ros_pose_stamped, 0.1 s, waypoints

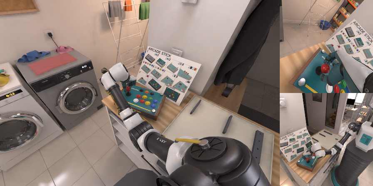R 563 -346 112, -1 0 -100, 54 -84 -1, 38, tips 16 21 124, 24 74 125, 6 74 126, -10 42 57, -22 41 51. Base. Head -38 42. Camera 71 -54 611, 57 -46 -69, -61 -79 2
pose: {position: {x: 0.5632, y: -0.3458, z: 0.1125}, orientation: {x: -0.959, y: -0.283, z: 0.002, w: 0.003}}
gripper: {position: 0.0378}
thumb: {thumb_x: 0.0156, thumb_y: 0.0212, thumb_z: 0.1239}
index: {index_x: 0.0240, index_y: 0.0737, index_z: 0.1252}
middle: {middle_x: 0.0061, middle_y: 0.0742, middle_z: 0.1256}
ring: {ring_x: -0.0098, ring_y: 0.0423, ring_z: 0.0565}
little: {little_x: -0.0222, little_y: 0.0414, little_z: 0.0515}
base: {forward: 0.0000, left: 0.0000, turn_left: 0.000}
head: {pan: -0.662, tilt: 0.733}

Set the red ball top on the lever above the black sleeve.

pose: {position: {x: 0.5629, y: -0.3463, z: 0.1125}, orientation: {x: -0.865, y: -0.502, z: 0.001, w: -0.001}}
gripper: {position: 0.0429}
thumb: {thumb_x: 0.0150, thumb_y: 0.0183, thumb_z: 0.1239}
index: {index_x: 0.0240, index_y: 0.0763, index_z: 0.1252}
middle: {middle_x: 0.0061, middle_y: 0.0760, middle_z: 0.1256}
ring: {ring_x: -0.0098, ring_y: 0.0407, ring_z: 0.0616}
little: {little_x: -0.0216, little_y: 0.0403, little_z: 0.0562}
base: {forward: 0.0001, left: 0.0000, turn_left: 0.001}
head: {pan: -0.650, tilt: 0.731}
